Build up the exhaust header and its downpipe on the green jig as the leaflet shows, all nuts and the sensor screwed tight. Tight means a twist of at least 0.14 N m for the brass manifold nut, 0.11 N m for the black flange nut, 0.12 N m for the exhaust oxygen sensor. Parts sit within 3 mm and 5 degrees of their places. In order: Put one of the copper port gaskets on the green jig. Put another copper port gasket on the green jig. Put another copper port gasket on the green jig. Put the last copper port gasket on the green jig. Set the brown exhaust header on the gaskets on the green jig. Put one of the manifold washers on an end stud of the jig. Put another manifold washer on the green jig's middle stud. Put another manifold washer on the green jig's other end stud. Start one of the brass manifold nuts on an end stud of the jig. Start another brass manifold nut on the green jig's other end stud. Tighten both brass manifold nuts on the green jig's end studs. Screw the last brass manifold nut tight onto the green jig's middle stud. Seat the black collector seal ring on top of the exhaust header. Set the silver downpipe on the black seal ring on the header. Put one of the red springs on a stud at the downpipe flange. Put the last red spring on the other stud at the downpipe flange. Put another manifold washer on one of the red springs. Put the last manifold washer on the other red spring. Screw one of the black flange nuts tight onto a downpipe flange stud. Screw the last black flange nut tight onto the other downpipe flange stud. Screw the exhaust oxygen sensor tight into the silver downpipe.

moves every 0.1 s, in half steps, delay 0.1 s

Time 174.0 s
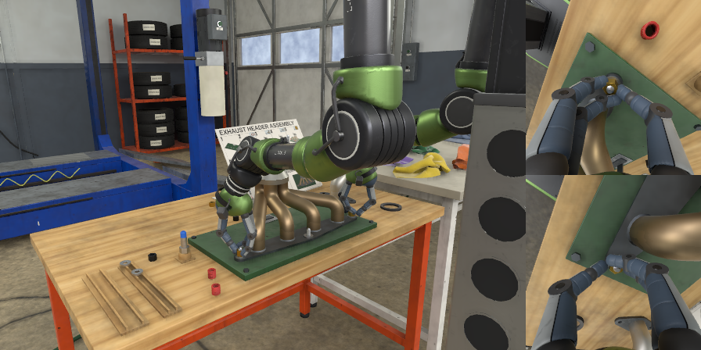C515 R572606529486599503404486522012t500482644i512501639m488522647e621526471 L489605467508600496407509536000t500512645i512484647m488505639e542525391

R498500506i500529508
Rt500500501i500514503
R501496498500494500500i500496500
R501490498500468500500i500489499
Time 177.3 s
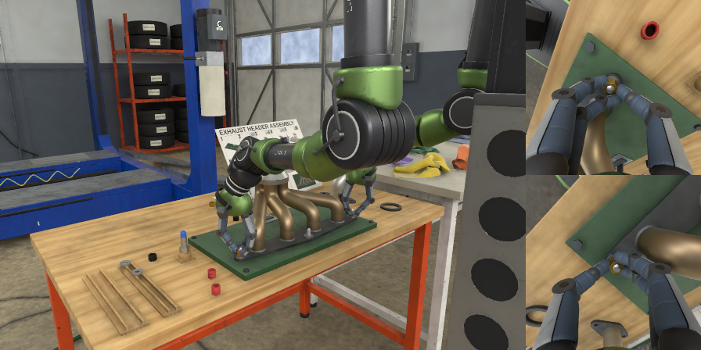C515 R572606530485599500401485496007t500488644i512508645m488516646e622526470 L489605467508600496407509536000t500512645i512484647m488505639e542525391

Rt500524487m500473487
hold
hold
hold
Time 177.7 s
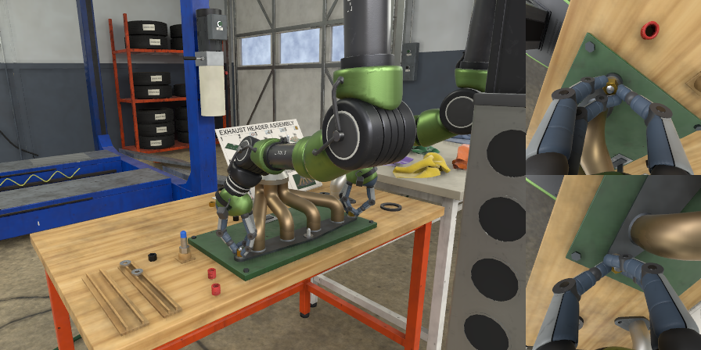C515 R572606530486599503403486522000t500490643i512496639m488517647e621526471 L489605467508600496407509536000t500512645i512484647m488505639e542525391

hold
Rt500512494i500497498m500485494 Lt500489496i500519492m500502499
R498496503502502501500t500499500i500500501m500499500 Lt500499500i500501500m500499500
Rt500499500i500502500m500501500 L502500494498502499500t500501500i500499500m500498500
R498494503t500498500i500504501m500503500 L504498495t500503499i500498499m500497500
R500480503t500498500i500506501m500504500 L504476495498500499500t500503499i500497499m500495500
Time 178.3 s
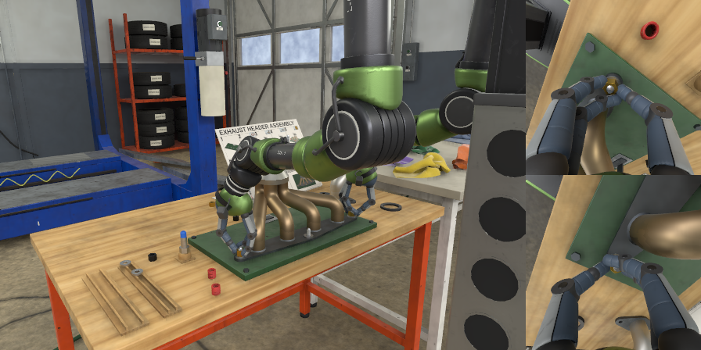C515 R572606530486599503404485523002t500487643i512495639m488518647e620526471 L489605467508600496407509536002t500513646i512483648m488505639e542525391

R505462504502498501500t500495501i500515504m500504500 L500452497498492499500t500507499i500493499m500484504
R526446505502490504500t500493501i500523506m500501499 L489428504498468496500t500517500i500486499m500470507
R555440508501480506500t500494501i500522506m500499499 L478420516498438493500t500519501i500485500m500468507
R594436513503470505500t500497501i500512504 L466434527497406490500t500513501i500491500
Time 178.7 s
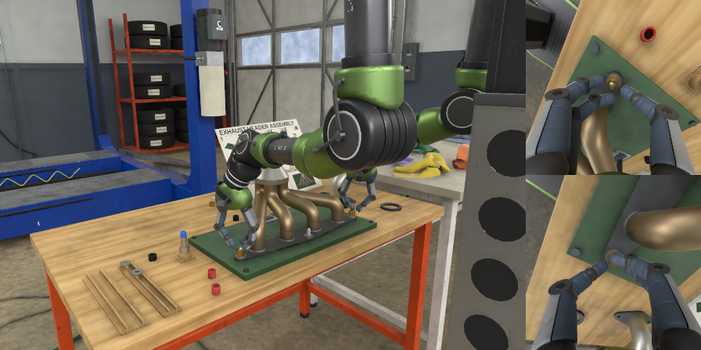C515 R573601531485599504404485522015t500482644i512507642m488522647e621526470 L488600466510599496406510533021t500522645i512476647m488491642e542525390

R623434518503464502500t500499501m500499500 L461458533497382488500
R644430521505470494500 L458482538498368486500t500501500m500495501
R652428523506478482500 L459498539500360487500
R657428524507492472500 L462506539501358488500
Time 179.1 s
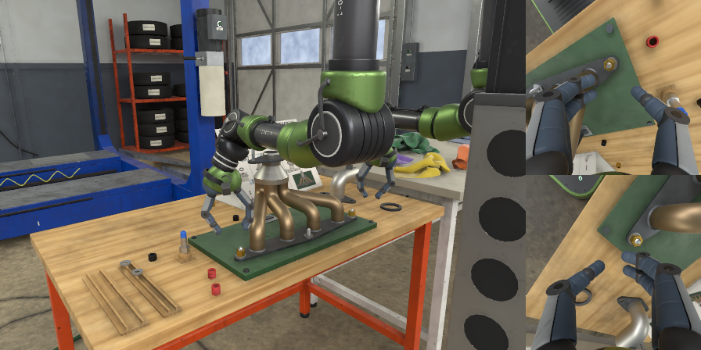C515 R589591533482598502402482505024t500479645i512520646m488520646e628525461 L483592471517599502404517479049t500534646i512467647m488469646e536526401

R655428525506502467500 L465512538502358491500m500499500
R653428529501506470500 L468514538502358494500
R647432529496508476500 L472516539504358495500
R629440527493504487500 L476516540504356498500
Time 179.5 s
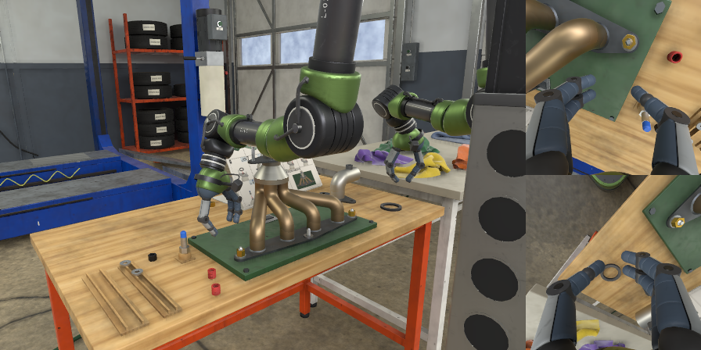C515 R613580538496600505400496502023t500479645i512519646m488520647e628525455 L478594478515597517446523419050t500534646i512467647m488467647e528525412

R604454523494500495500 L479516540503356500500
R569470516496498499500 L484516540501356498500
L485514542500358500500
R516492502 L487514543498358499500
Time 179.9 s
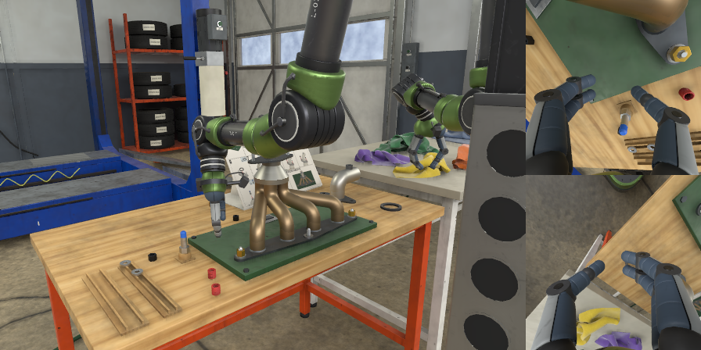C515 R630573541500600501400500504023t500479645i512519646m488520647e625525456 L474597485499597525517525405050t500534646i512467647m488467647e522523419

L488512544498356499500
L490512545498356499500
L493510545498356496500
L494510546498356496500
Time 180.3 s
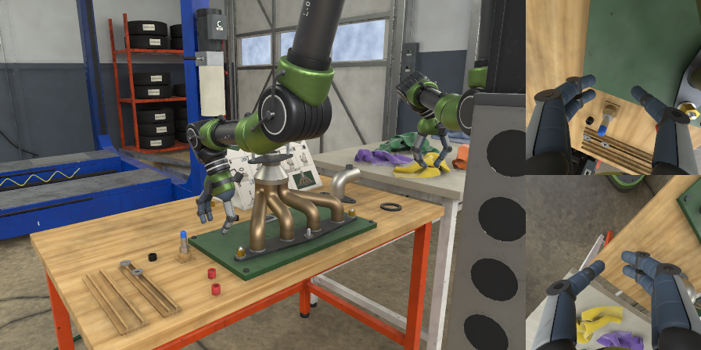C515 R632572542500600501400500503023t500479645i512519646m488520647e624525457 L472599491484597519572525435050t500534646i512467647m488467647e518521425

L496510548499356494500
L495510549501356493500
L495508549502356491500
L493508548503356492500
